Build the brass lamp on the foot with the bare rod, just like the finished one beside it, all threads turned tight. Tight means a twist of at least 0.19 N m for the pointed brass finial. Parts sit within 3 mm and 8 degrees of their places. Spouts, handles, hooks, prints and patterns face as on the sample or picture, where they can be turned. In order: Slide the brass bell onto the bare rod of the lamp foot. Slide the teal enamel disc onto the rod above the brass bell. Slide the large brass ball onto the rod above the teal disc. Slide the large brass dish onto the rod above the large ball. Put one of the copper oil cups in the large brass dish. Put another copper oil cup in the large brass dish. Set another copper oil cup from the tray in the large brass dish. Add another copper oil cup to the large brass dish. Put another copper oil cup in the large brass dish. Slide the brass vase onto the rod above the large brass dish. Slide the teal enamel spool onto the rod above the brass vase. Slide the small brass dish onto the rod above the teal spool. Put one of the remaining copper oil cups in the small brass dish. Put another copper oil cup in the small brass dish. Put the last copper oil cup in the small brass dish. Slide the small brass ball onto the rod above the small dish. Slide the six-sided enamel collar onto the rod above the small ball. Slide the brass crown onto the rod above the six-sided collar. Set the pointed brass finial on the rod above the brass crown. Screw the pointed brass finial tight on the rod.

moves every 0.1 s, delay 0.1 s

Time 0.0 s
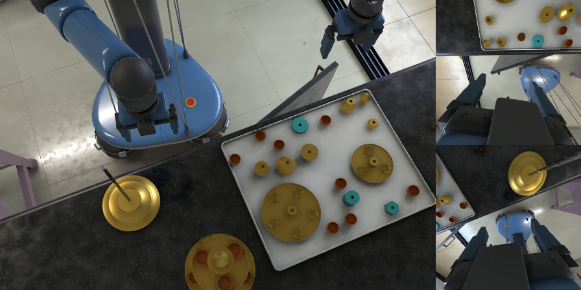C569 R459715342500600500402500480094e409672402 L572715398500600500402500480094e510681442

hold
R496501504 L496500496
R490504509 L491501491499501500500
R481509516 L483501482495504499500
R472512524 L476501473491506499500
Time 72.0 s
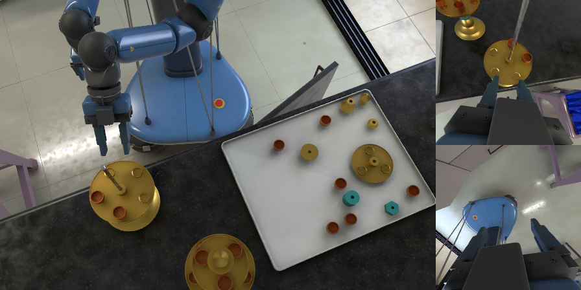C569 R409768410500600500400500491094e403727487 L441723333506576436400500491041e480720421

L554509511
L555509508
L555509506
L555510504
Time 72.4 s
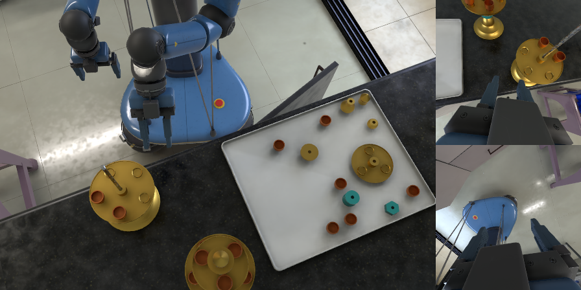C569 R409768409500600500400500491094e403727487 L465726338506576436400500491041e494728430

L555510503
L554511503
L554512503
L554513503
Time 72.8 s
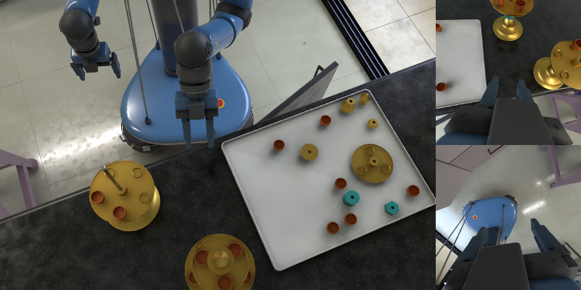C569 R409768409500600500400500491094e403727487 L488731340506576436400500491041e505732438

L553514503
L552516504
L551518506
L550520508
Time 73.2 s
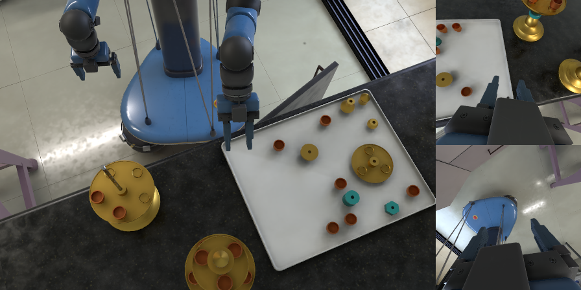C569 R409768409500600500400500491094e403727487 L512738342506576436400500491041e512734447

L548523510
L543524512
L534523512
L525519511
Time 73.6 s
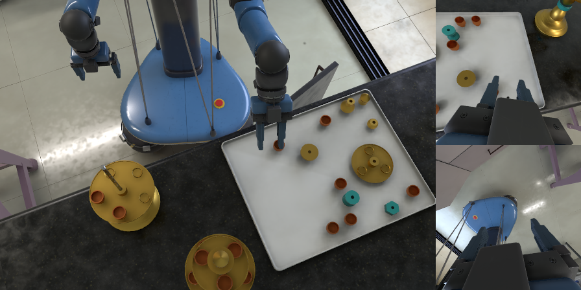C569 R409768409500600500400500491094e403727487 L531748347506576436400500491041e514735455

L515514509
L507509505
L503504502
hold
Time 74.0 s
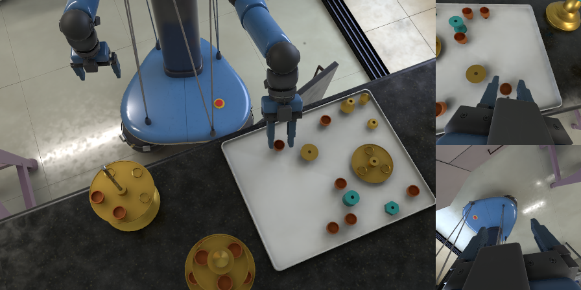C569 R409768409500600500400500491094e403727487 L537753350506576436400500491041e513735460

hold
hold
L499504500
L499508500
L500512501
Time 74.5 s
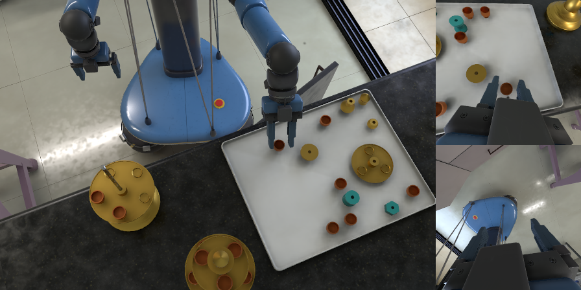C569 R409768409500600500400500491094e403727487 L537754350506576436400500491041e513735461

L500513501
L500509500
L500504500
hold
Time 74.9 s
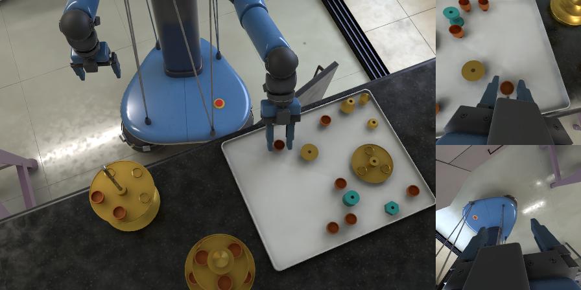C569 R409768409500600500400500491094e403727487 L537759350506576436400500491041e512735462

L500500500
hold
hold
L500500500500500500483
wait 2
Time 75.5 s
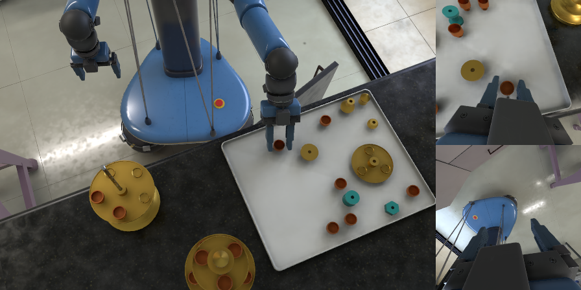C569 R409768409500600500400500491094e403727487 L537760350506576436400500491038e512735462

hold
hold
hold
L500495500500500500494
L500488500
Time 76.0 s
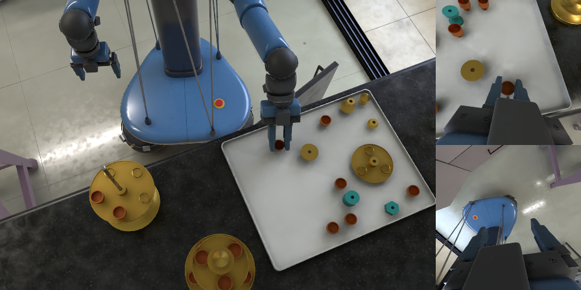C569 R409768409500600500400500491094e403727487 L537759350506577436400500491029e512735462

L495480497
L485473492
L474470487
L465472482500501500500
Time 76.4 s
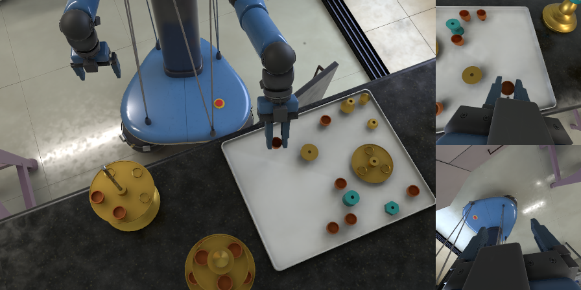C569 R409768409500600500400500491094e403727487 L533750348506576436400500490029e513735459

L459475479500502500500
L456477478500502501500
L456479478500502501500
L456480478500502500500
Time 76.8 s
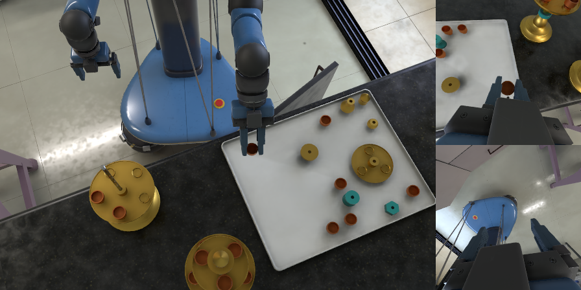C569 R409768409500600500400500491094e403727487 L515739338505576436400500493029e513735447

L456481478500502500500
L455482478500502500500
L455483477500502500500
L454485477500502501500
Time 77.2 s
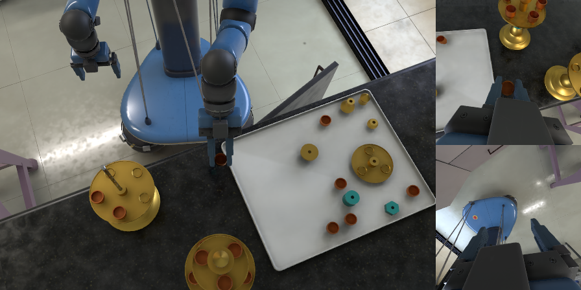C569 R409768409500600500400500491094e403727487 L496731328504577436400501495029e508731433

L454488477500502501500
L454491477500502500500
L454493477499502500500
L453495477499502500500
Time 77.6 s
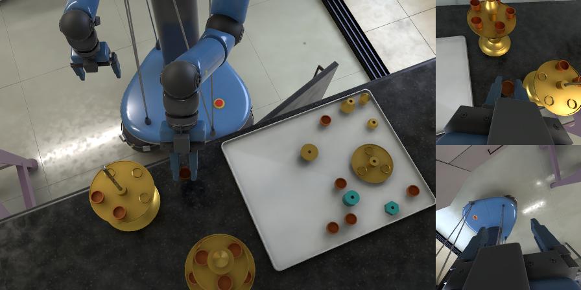C569 R409768409500600500400500491094e403727487 L476726318502577436400500498029e499725420

L457498479500503500500
L464500482
L473502486
L482502491
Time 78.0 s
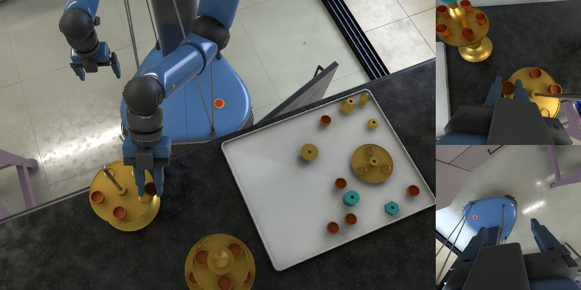C569 R409768409500600500400500491094e403727487 L458726308500577436400501500029e490718411

L490502495
L496501498
hold
hold
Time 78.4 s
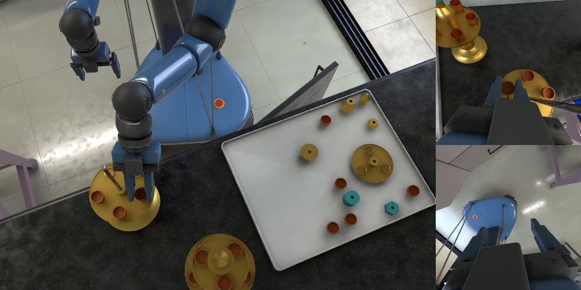C569 R409768409500600500400500491094e403727487 L454727306500577436400501501029e487715409

L501504500
L500508500
L500507500499500501500
L500505500
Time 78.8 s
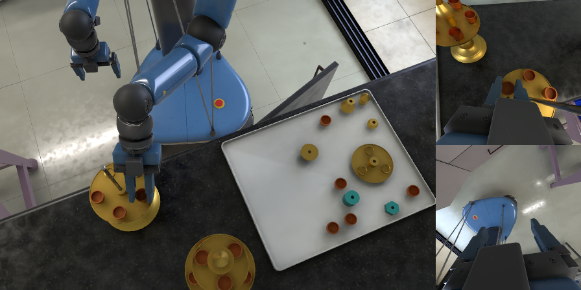C569 R409768409500600500400500491094e403727487 L454729306500576435400500501029e487716409

L501505500
L500504500
L500503500
L500502501
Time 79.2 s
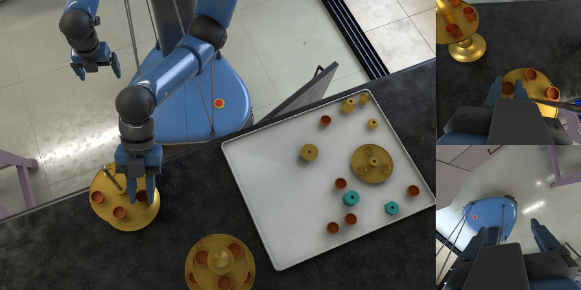C569 R409768409500600500400500491094e403727487 L454731306499576435400500501029e488717410

hold
hold
hold
L500501499501500499511
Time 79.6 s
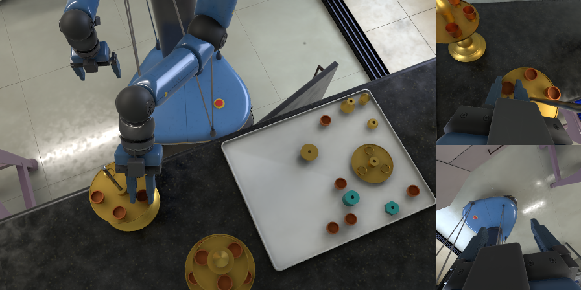C569 R409768409500600500400500491094e403727487 L454731306499576435400500501029e488717410

hold
L500500500500500500500
hold
L500498500
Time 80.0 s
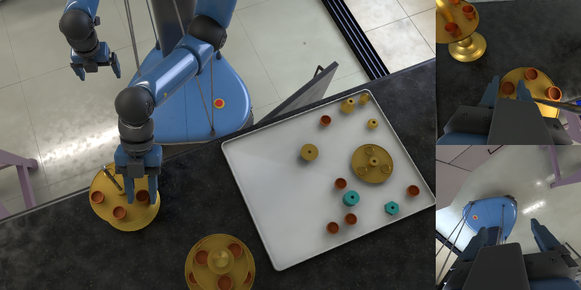C569 R409768409500600500400500491094e403727487 L454732306500576435400500501040e488717410

L500491500
L502483500
L511479499
L522479497500499500500
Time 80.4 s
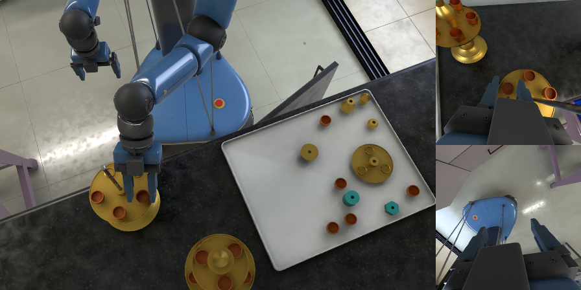C569 R409768409500600500400500491094e403727487 L455727306500576435400500501040e488716409

L536486495500498500500
L548494494500497500500
L553501494500496500500
L552505494500495500500
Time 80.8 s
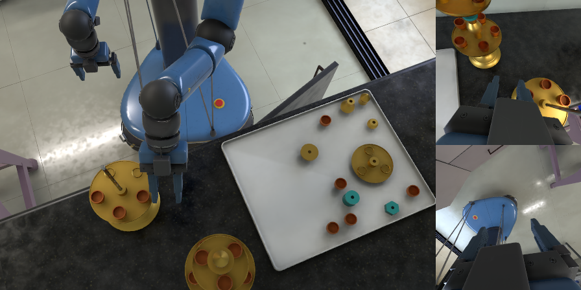C569 R409768409500600500400500491094e403727487 L472722304502576435400500497040e493716408

L552509494500495500500
L551511494500496500500
L551513494500496500500
L551515495500495500500
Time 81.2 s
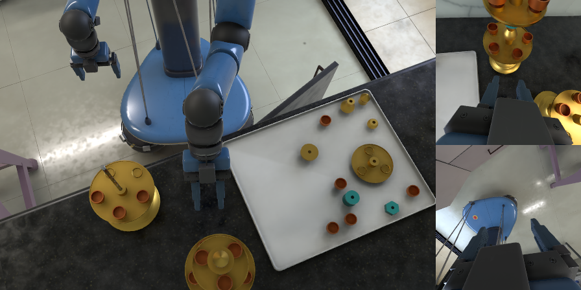C569 R409768409500600500400500491094e403727487 L495726302506576436400500491040e503719409

L551516495500495500500
L549516495500496500500
L549517495500496499500
L549518495500496499500
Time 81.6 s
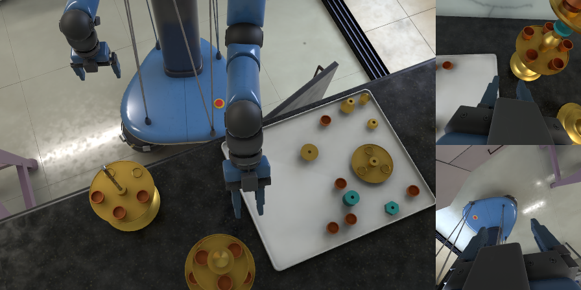C569 R409768409500600500400500491094e403727487 L517733300510576436401500484040e511721410

L550518495500495500500
L550518495500495500500
L549517494500496500500
L548517495500496500500
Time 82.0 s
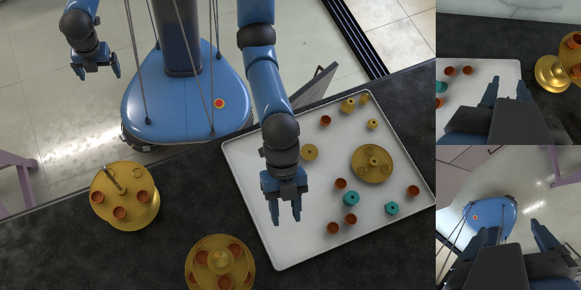C569 R409768409500600500400500491094e403727487 L539741298514577437403500477040e519721410

L548518495500496500500
L547518495500496500500
L541516496500497499500
L533513497500497499500
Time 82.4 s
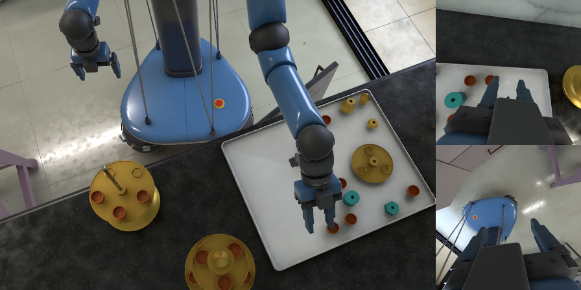C569 R409768409500600500400500491094e403727487 L560749296518577439404500472040e527718408

L523509498
L514506499
L506503499
L502501500
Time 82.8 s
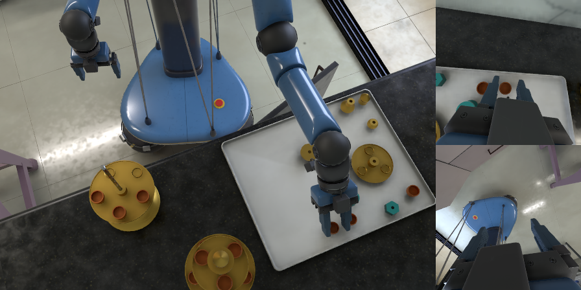C569 R409768409500600500400500491094e403727487 L569753295519577439405500470040e531716407

hold
hold
hold
L500504500
L500508501
